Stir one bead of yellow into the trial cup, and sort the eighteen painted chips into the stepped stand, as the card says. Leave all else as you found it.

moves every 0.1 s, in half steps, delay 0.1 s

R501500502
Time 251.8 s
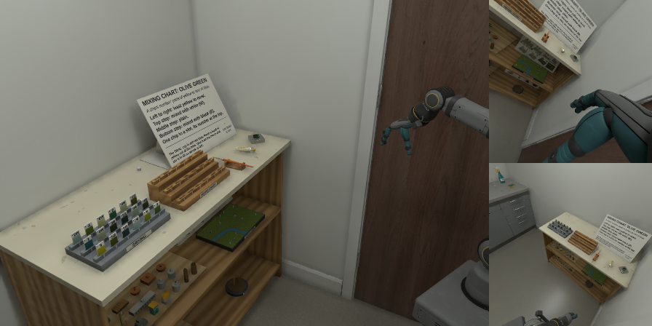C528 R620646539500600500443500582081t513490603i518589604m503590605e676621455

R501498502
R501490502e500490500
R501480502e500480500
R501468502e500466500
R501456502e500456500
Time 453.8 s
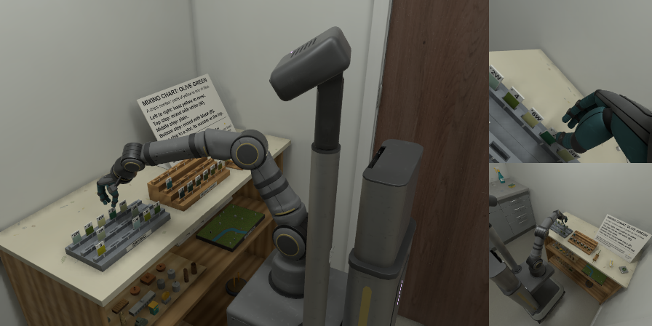C528 R396665497490599506415489551016t513524604i518553606m504553605e502613475

R501550502
R501550502
R502536501
hold
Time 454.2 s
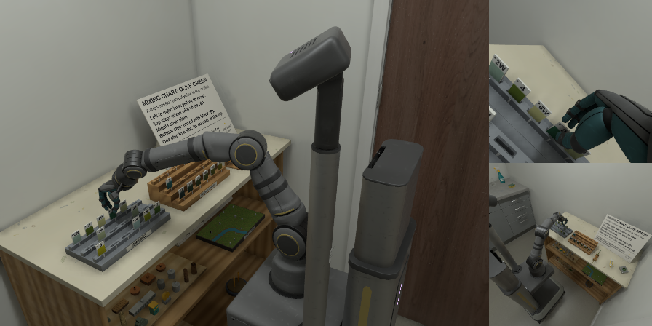C528 R396672497490599506415489551016t513524604i518553606m504553605e501614475

hold
Rt500502500i500496499m499498500
Rt500504500i500494499m499496500
Ri500494500m500496500
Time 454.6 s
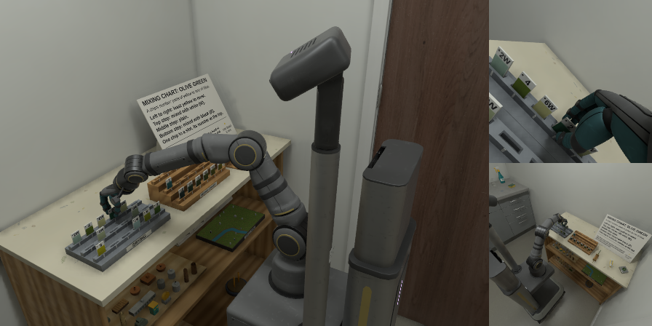C528 R396674497490599506415489551014t513525604i518551605m504552605e501614475

Rt500504500m500495500
Rt500503500i500496500m500495500
Rt500503500i500494500m500495500
Rt500503500m500495500
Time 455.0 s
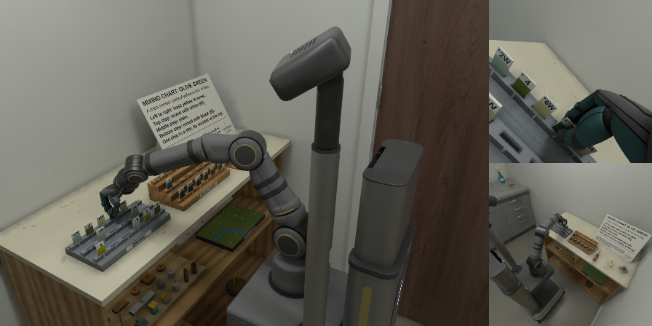C528 R396674497490599506415489551004t513530604i518546605m503546605e501614475

Rt500504500m500496500
Rt499500500m500500499
Rt501512495i499490496m500497498
Rt503525488i498482491m501493495
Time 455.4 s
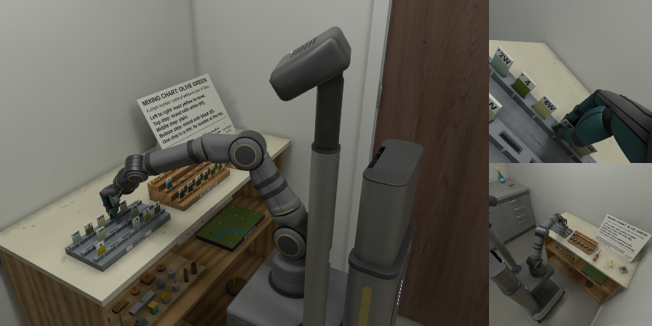C528 R396674497490599506415489551000t513531605i518543606m503544605e501614475

Rt505533481i497477487m501489494
Rt504531482
Ri497477487
hold
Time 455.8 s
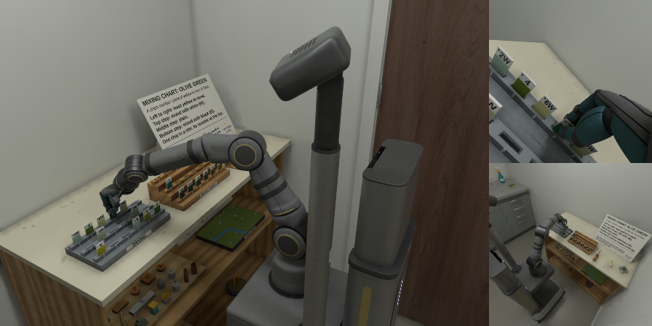C528 R396674497490599506415489551000t513533603i518542605m503542604e501614475

hold
R500482500
R500460500
R501430502
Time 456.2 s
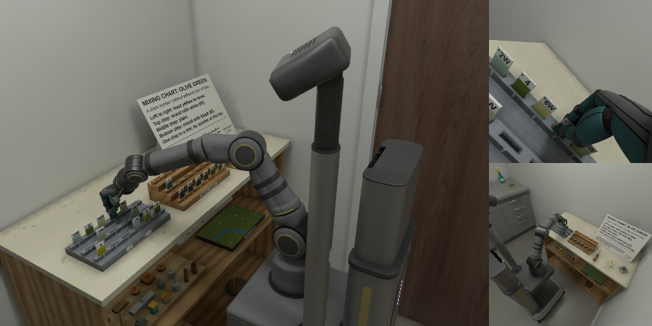C528 R396673497490599506415489551000t513534603i518542605m502543604e501613475

R503408503
R512392513
R525386526
R548400548
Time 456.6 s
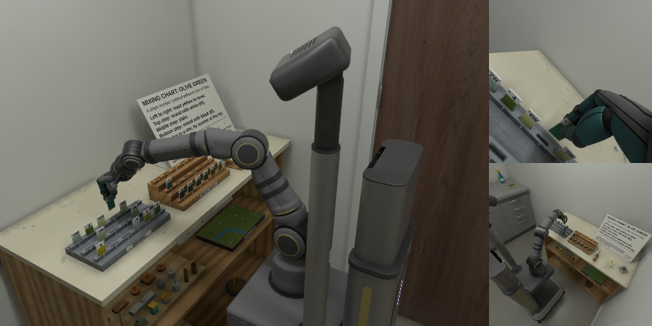C528 R397658498490599506415489551000t513533603i518542605m502543604e504612474

R569420567
R584450583
R593470591
R596482596
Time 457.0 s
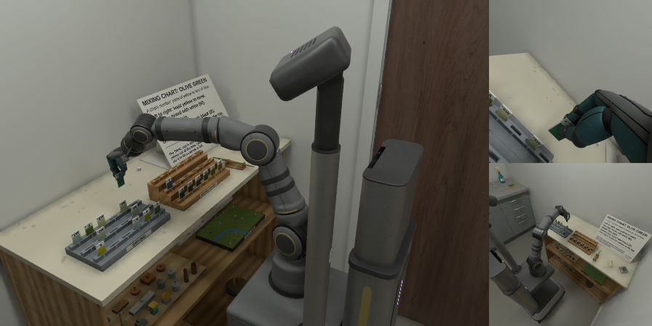C528 R408646509490599506415489551000t513533603i518542605m502543604e512608474

R597486598
R597488598
R596490596500500500500
R596502594
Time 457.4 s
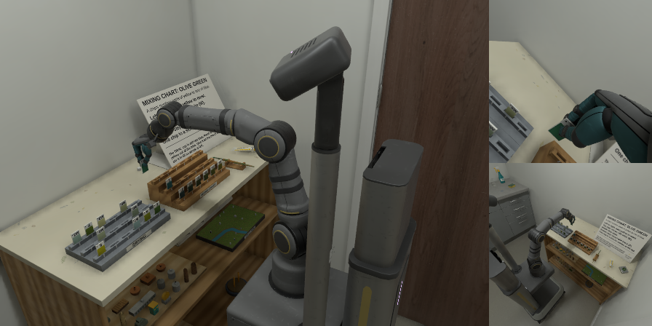C528 R423644524490599506415488551000t513534603i518542605m502543604e520606472

R593520591
R575554575
R555582556
R531590532502502499500
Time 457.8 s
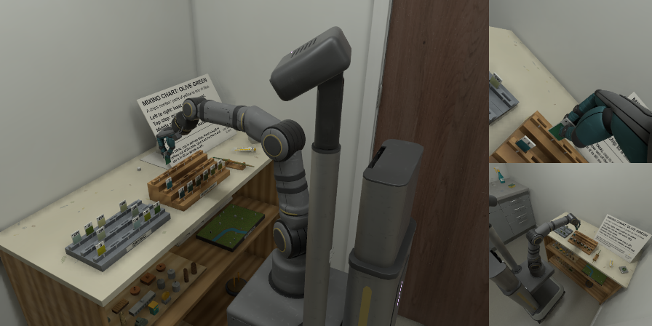C528 R437648538490599506414488550000t513534603i518542605m502543604e523606471

R515580516
R506550505
R502526501500500500500i497476486
hold
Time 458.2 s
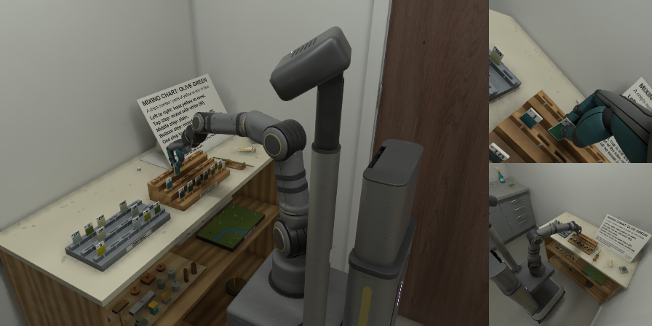C528 R440660541490599506415488551000t513534603i518542605m502543604e523606472

hold
hold
hold
hold
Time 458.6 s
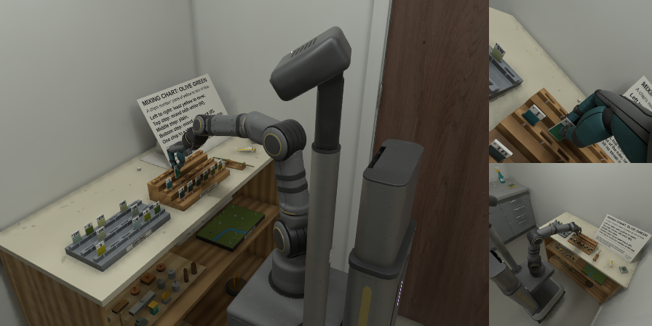C528 R440661540490599506415488551000t512534603i518542605m502543604e523606472

R498500501
hold
hold
hold
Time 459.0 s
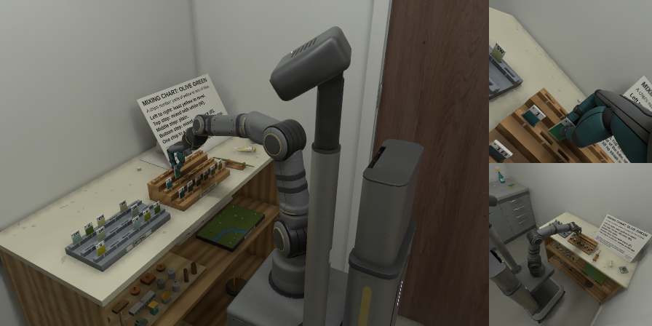C528 R440661540490599506415488551000t512534603i518542605m502543604e523606472

R498508501498502501500
R499516502497502503500
R499520502
R501518502
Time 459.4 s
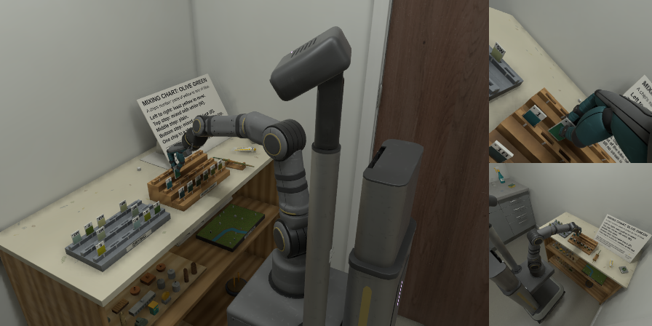C528 R440662540489599505415488552000t512534603i518542605m502543604e523606472

R501516502
R500516500
R499518502
R500518500
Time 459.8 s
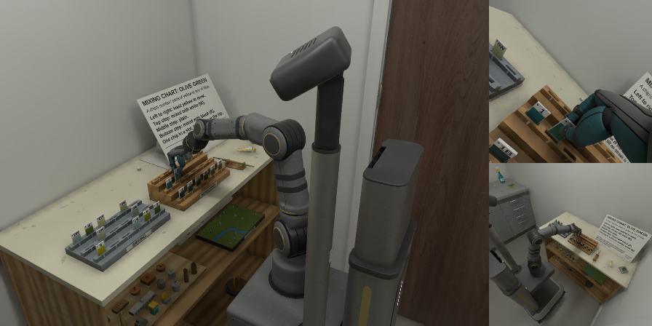C528 R440665541488599505415487552000t512534603i518542605m502543604e523606473

R500514500
R500508500
hold
hold
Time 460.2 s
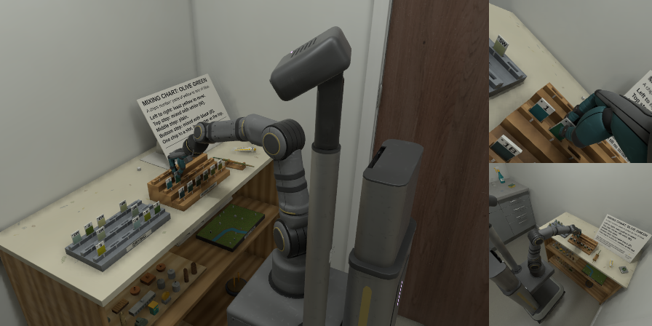C528 R440667540488599505415487552000t512534603i518542605m502543604e523606473

hold
R501504502
R501508502t503523489i498481490m502492496
R501510502t501508497i499493497m501497499
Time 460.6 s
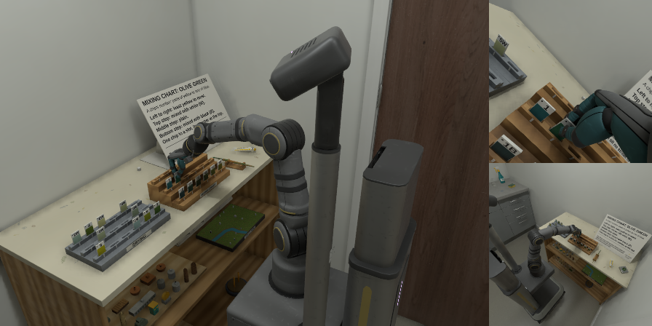C528 R440667541488599505415487552000t512534603i518542605m502543604e523606473

Rt500499500i500501500m499500500
Rt500499500i500501500m499501500
Rt500499500i500502500m499502500
Rt500499500i500502500m500503500
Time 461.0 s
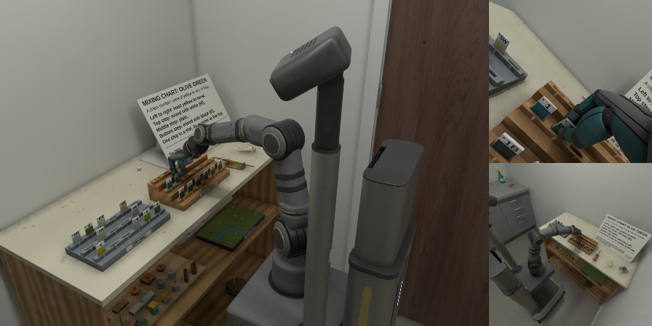C528 R440668541488599505415487552000t512531604i518544606m502544605e523606474

Rt500495500i500507500m499507500
Rt500492500i500510499m500508500
Rt500494500i500508499m501507500
Rt500498500i500504500
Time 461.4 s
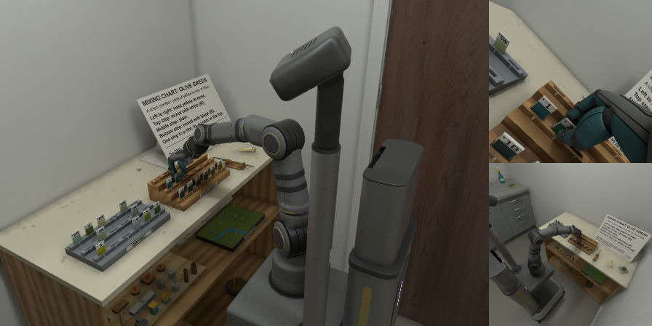C528 R440668541488599505415487552013t512526604i518551605m502551605e523606474

hold
hold
hold
R500480500t500500501
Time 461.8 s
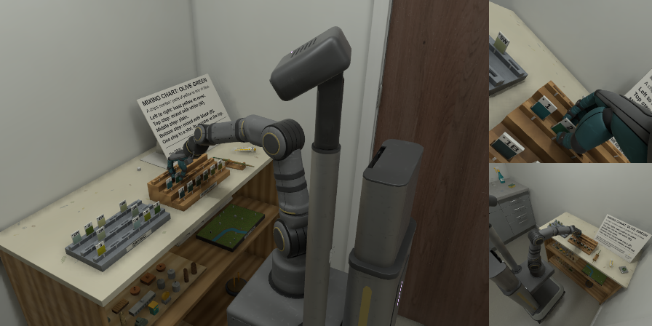C528 R440668541488599505415487552016t512525604i518553605m503554605e523606474

R500460500
R499432498
R497418490
R489416464
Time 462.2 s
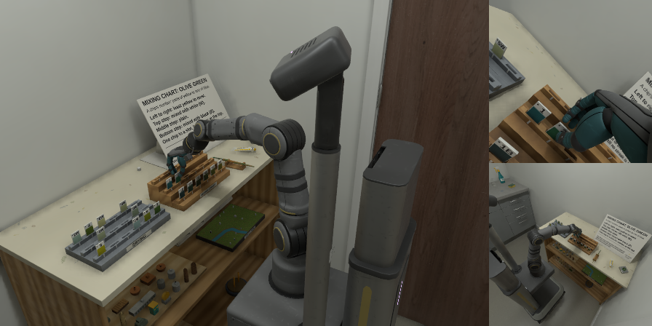C528 R440662540488599505415487552016t512525605i518553605m503554605e523606472

R480430433
R471466404499500498500
R466504389
R464532381501498498500
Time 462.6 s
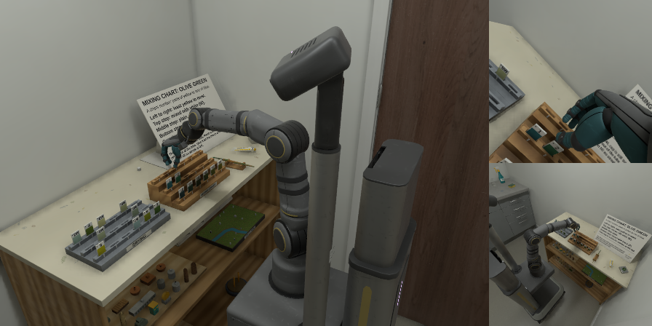C528 R436652530489599505415488552016t512525605i518553605m503554605e525605465

R464546383
R470546394501498498500
R476544413
R480542433
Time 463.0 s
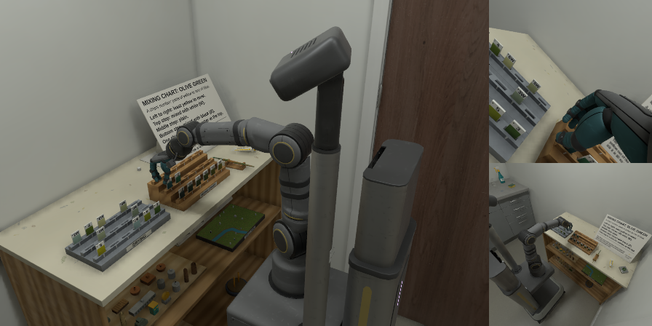C528 R432658513490599506415488551016t512525605i518553605m503554605e527604460

R485538452
R491528471
R496516487
hold
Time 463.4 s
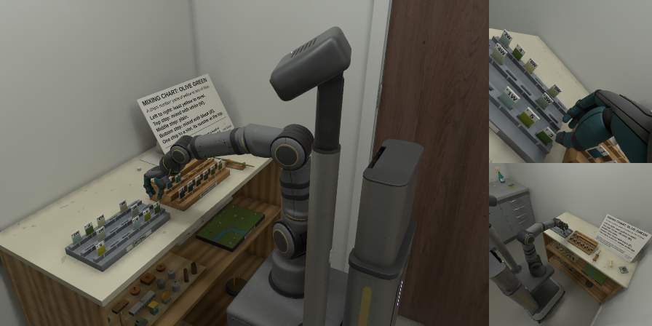C528 R429664504490599506415488551016t512525605i518553605m503554605e527604458

hold
hold
R501518502
R500536500
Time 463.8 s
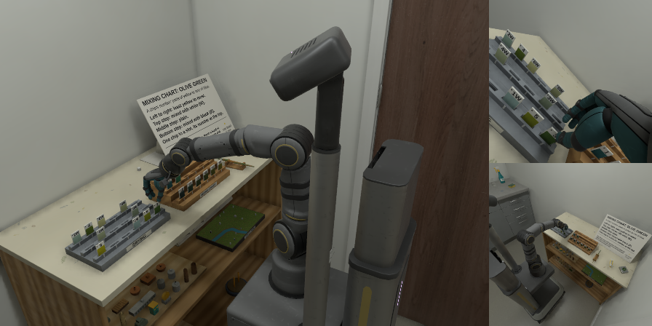C528 R429665503490599506415489551016t512525605i518553605m503554605e527604459

R500550500
R500550500
R500536500
hold
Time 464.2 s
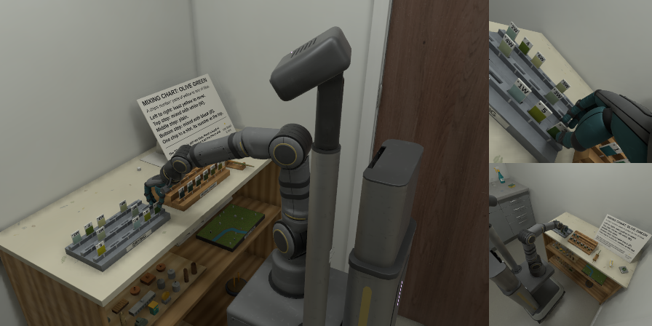C528 R429672503490599506415489551016t512525605i518553605m503554605e526604460

R501508502
Rt500504500i500497500m500498500
Rt500506500i500495500m500496500
Rt500506500i500495500m500496500
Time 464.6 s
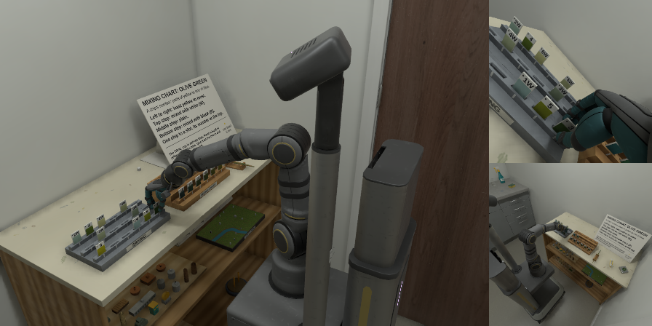C528 R429674503490599506415489551014t512527605i518552605m503553605e525604461

Rt500506500i500494500m500495500
Rt500506500i500494500m500495500
Rt500506500i500494500m500495500
Rt500503499m500495500
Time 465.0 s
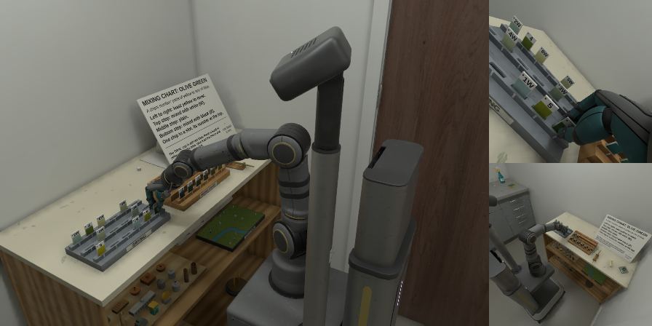C528 R429674503490599506415489551001t512533605i518546606m503547605e525604461

Ri500498499
Rt502516494i499489496m501496498
Rt504530486i498482491m501493496
Rt506538477i498478487m501491494
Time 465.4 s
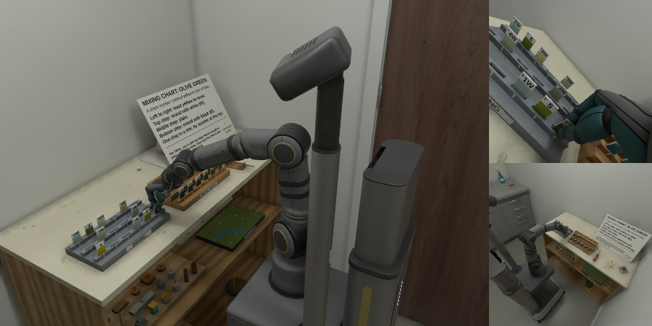C528 R429674503490599506415489551000t512533605i518543606m503544605e525604461

hold
Rt505536478i497476486m501489493
R498488501t505535479i497475486
R498468501
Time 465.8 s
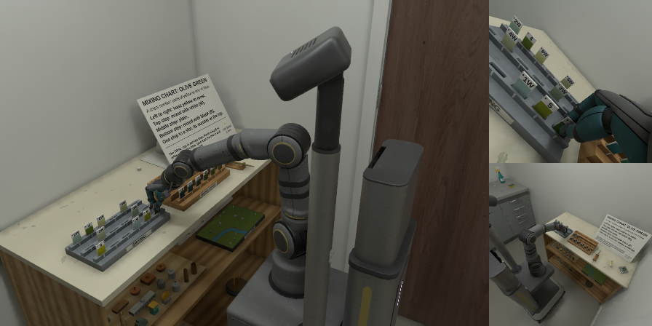C528 R429674503490599506415489551000t512536604i518544606m504545605e525604461

R499440504
R503414510
R508396527
R518392553
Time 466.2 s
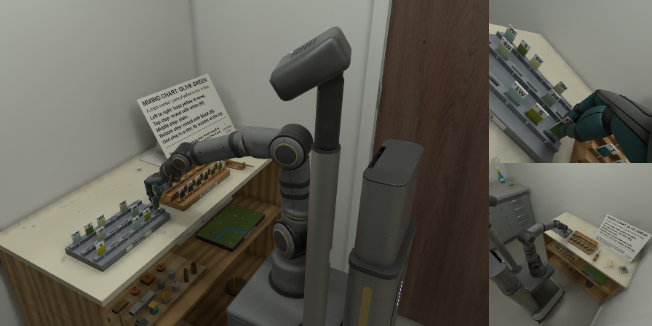C528 R429664504490599506415488551000t512536604i518544606m505546605e527604458

R530404583
R539428607
R544450625
R547462632
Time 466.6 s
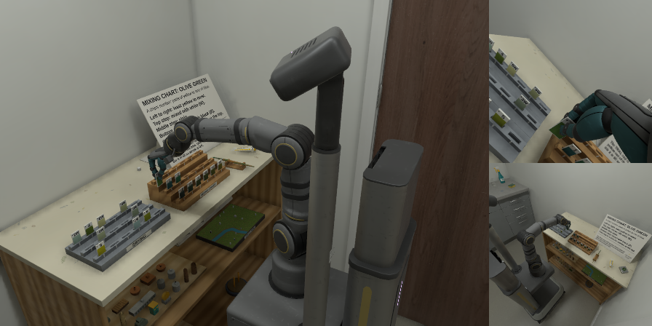C528 R434650517490599506415489551000t512536604i518544606m505546605e527604461

R548474636t506534479m500487493
R548484636501500502500
R544512625
R538552603m504489494
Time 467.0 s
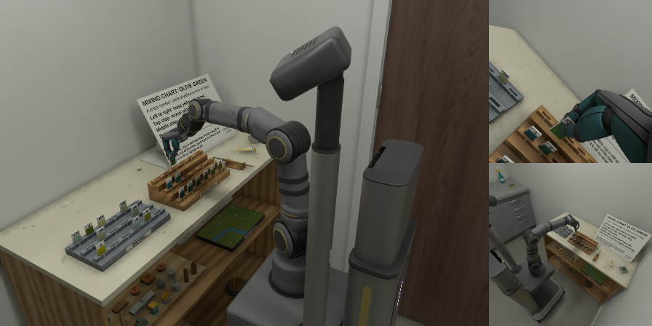C528 R441645538490599505415488551000t512536604i518544606m501545605e524605470

R526582572
R514590540e501508529
R505570517m498487493
R502540506
